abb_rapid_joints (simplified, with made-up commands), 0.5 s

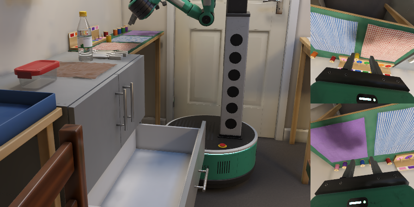R joints -2 16 -2 128 12 -96 12, 488 -291 924, 47 -1 -88, 0 100 -1, 46. L joints 40 28 -73 123 20 -99 78, 466 62 922, 46 0 -89, 0 100 0, 46. Torso joints 748. Base. Camera -114 2040 1127, 21 -92 -32, -98 -22 0
T_ROB_R: MoveAbsJ [-2.3,16.3,-2.5,127.8,12.4,-95.8,11.6], v10, fine, tool0;
T_ROB_R: g_MoveTo 46.0;
T_ROB_L: MoveAbsJ [40.0,28.0,-73.4,123.1,19.8,-99.0,77.5], v10, fine, tool0;
T_ROB_L: g_MoveTo 46.0;
Set_torso [747.8];
Set_base [0.0,0.0,0.0];

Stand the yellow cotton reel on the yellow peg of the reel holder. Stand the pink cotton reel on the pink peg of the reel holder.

T_ROB_R: MoveAbsJ [-2.8,16.3,-2.4,128.4,12.4,-95.7,11.7], v150, fine, tool0;
T_ROB_L: MoveAbsJ [39.9,28.0,-73.5,123.7,19.5,-99.4,77.8], v150, fine, tool0;
Set_base [59.7,0.0,0.0];
